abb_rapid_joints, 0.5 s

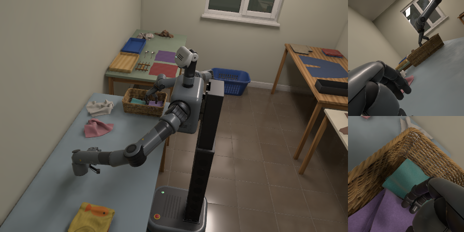R joints -45 64 15 124 55 -50 12, 342 -479 872, -20 -2 -98, 98 3 -20, 49, tips 17 14 123, 27 80 125, 6 80 124, -16 81 121. L joints 39 63 -55 70 153 -71 -105, 524 239 878, 2 -54 -84, -3 84 -54, 40, tips 17 -19 124, 26 -75 124, 6 -75 125, -15 -75 121. Torso joints 712. Base. Camera -18 1423 2098, 7 -82 -57, -98 -15 9
T_ROB_R: MoveAbsJ [-45.1,64.1,15.5,124.0,55.2,-50.5,12.5], vmax, fine, tool0;
T_ROB_R: g_MoveTo 49.2;
T_ROB_R: Set_thumb [17.1,14.2,123.4];
T_ROB_R: Set_index [26.5,79.6,124.6];
T_ROB_R: Set_middle [5.6,80.1,124.4];
T_ROB_R: Set_ring [-15.6,80.6,120.9];
T_ROB_L: MoveAbsJ [39.1,63.0,-54.7,70.0,152.6,-70.7,-104.9], vmax, fine, tool0;
T_ROB_L: g_MoveTo 39.8;
T_ROB_L: Set_thumb [16.5,-18.6,123.8];
T_ROB_L: Set_index [26.1,-75.0,124.5];
T_ROB_L: Set_middle [5.6,-75.0,124.7];
T_ROB_L: Set_ring [-15.1,-75.4,120.9];
Set_torso [711.7];
Set_base [0.0,0.0,0.0];

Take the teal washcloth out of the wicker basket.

T_ROB_R: MoveAbsJ [-42.8,64.4,13.4,122.7,54.2,-50.5,13.6], vmax, fine, tool0;
T_ROB_R: g_MoveTo 49.6;
T_ROB_R: Set_thumb [17.2,14.0,123.4];
T_ROB_R: Set_index [26.5,79.5,124.6];
T_ROB_R: Set_middle [5.6,79.9,124.4];
T_ROB_R: Set_ring [-15.9,80.4,120.9];
T_ROB_L: g_MoveTo 39.7;
T_ROB_L: Set_thumb [16.7,-18.8,123.7];
T_ROB_L: Set_index [26.5,-75.0,124.4];
T_ROB_L: Set_middle [5.6,-74.3,124.7];
T_ROB_L: Set_ring [-15.1,-74.9,120.9];
Set_base [-0.1,0.0,0.0];
